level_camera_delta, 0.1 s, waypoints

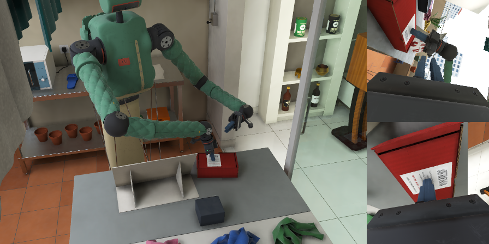R 142 1274 1555, 26 97 -1, 1 0 100, 0. L 232 1178 1703, -65 11 -76, 0 -99 -14, 13. Base. Camera 2138, -1 55 84, 100 2 0

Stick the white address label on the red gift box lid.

R500490510500501500501 L502502498500500500500 B500500500
